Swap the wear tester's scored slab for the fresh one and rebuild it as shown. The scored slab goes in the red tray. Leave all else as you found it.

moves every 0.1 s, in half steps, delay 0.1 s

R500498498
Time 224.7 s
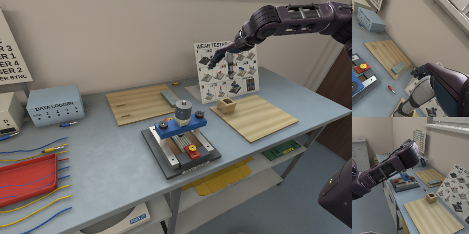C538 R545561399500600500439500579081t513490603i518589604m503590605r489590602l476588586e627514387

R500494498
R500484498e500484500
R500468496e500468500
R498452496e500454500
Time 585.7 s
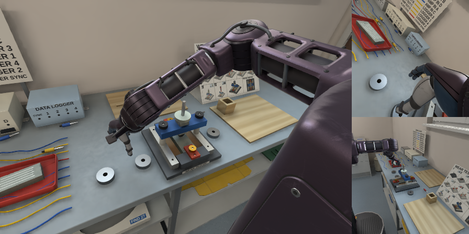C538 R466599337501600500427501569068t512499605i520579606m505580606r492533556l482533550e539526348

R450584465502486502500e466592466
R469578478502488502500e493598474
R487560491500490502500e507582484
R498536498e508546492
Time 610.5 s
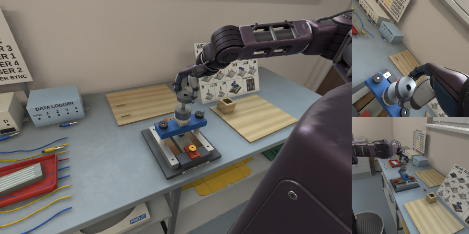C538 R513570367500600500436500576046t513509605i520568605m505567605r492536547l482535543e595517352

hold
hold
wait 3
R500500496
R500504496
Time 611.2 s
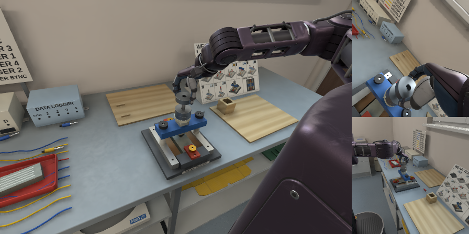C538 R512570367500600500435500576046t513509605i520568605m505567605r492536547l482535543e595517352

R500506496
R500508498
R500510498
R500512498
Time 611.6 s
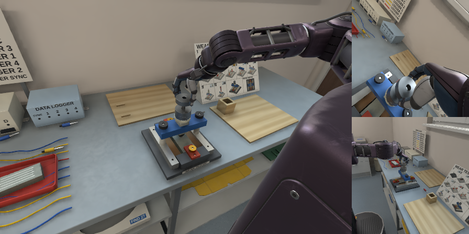C538 R512572367500600500435500576046t513509605i520568605m505567605r492536547l482535543e595518352

R500510498
R500510498
R498510498e498498500
R498510496
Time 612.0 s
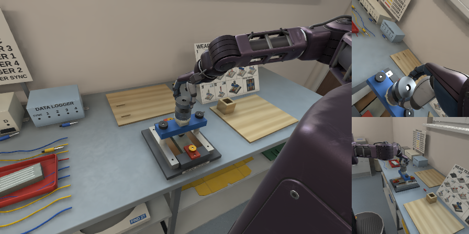C538 R512575367500600500435500576046t513509605i520568605m505567605r492536547l482535543e595520352

R498508496
R500510498
R500510498
R500510498
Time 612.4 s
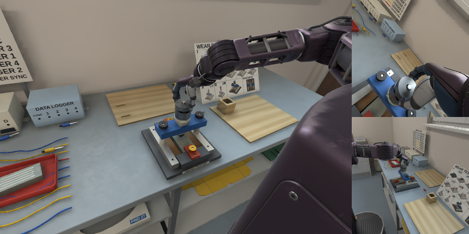C538 R512577367500600500435500576046t513509605i520568605m505567605r492536547l482535543e594520352

hold
hold
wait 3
R500500496
hold
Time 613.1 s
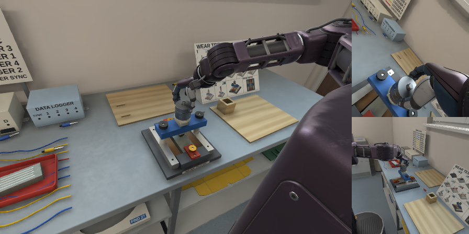C538 R512578367500600500435500576046t513509605i520568605m505567605r492536547l482535543e594521353

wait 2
Rt501513499i499493500m500494499
R500498498t500499500i500499500m500499500
Rt500498500i500502500m500502500
Rt500496500i500504500m500504500
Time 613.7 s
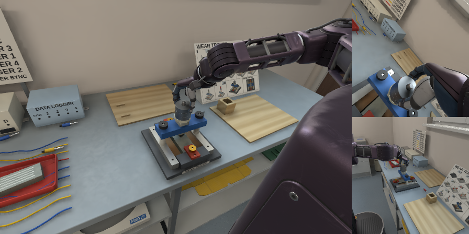C538 R512578367500600500435500576048t513508605i520569606m505568605r492536547l482535543e594521352

R500496496t500491500i500510500m500510500r500500501l500500501
R498492496t500481498i499518499m500521500r500499505l501498504
R498480498t500485498i499514499m500517500r500499504l500499503
R504468498i500509498l500498504
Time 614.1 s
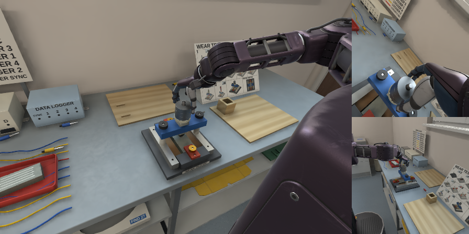C538 R513578367500600500435500576071t512497605i520580606m506580606r492535548l482535544e595521352

R534452494i500503499r500498503l500499503
R566442490t501500500l501499503
R598442489t500501500r500499503
R612450488l500500501
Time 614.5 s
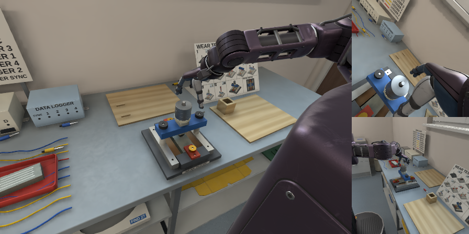C538 R518570366500600500435500576081t513489603i520589604m506590605r492533553l482533549e601517350

R618458488l500500501e618498428
R616464488r500501501
R598480489
R572496490
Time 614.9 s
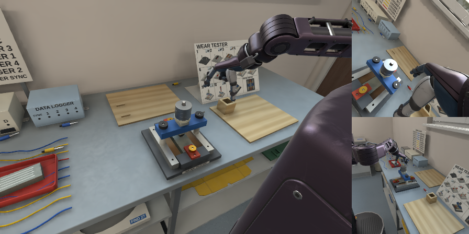C538 R540561364500600500435499576081t512490603i520589604m506590605r492533555l482533550e623517337

R540504494
hold
hold
hold
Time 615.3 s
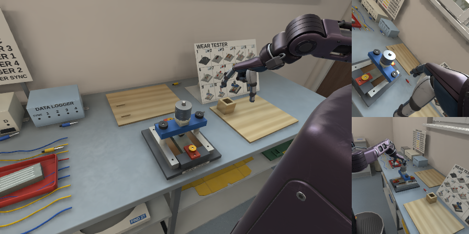C538 R550561363500600500435500576081t512490603i520589604m506590605r492534555l482533550e631520329

hold
hold
R498500500
hold
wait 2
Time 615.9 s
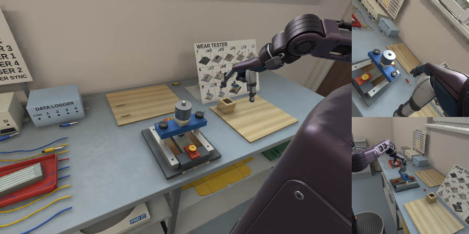C538 R550561363500600500435500576081t512490603i520589604m506590605r492534555l482533550e631520329

hold
hold
hold
hold
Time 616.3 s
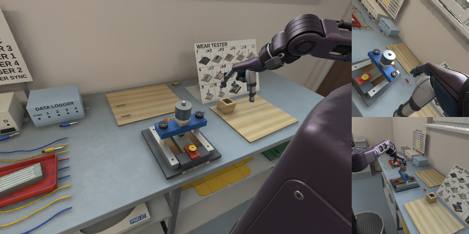C538 R550561363500600500435500576081t512490603i520589604m506590605r492534555l482533550e631520330

hold
hold
hold
hold
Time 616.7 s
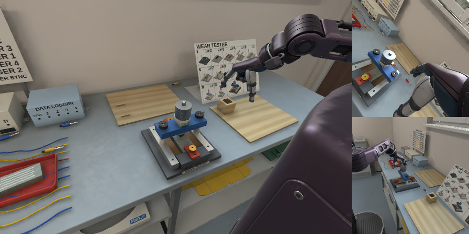C538 R550561363500600500435500576081t512490603i520589604m506590605r492534555l482533550e631520330

done
